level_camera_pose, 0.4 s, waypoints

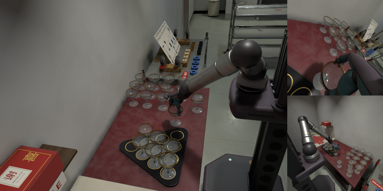R 103 823 1064, 0 100 0, -33 0 95, 75, tips 15 4 124, 24 94 126, 6 93 125, -10 42 56, -22 41 51. Base. Camera 960, -5 56 83, 100 9 0
R526706516500600500467500595075t500500500i500500500m500500500r500500500l500500500 B500500500

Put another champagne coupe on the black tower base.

R523706487500600500456500590060t501520500i499491501m500489499r500501499l500501500
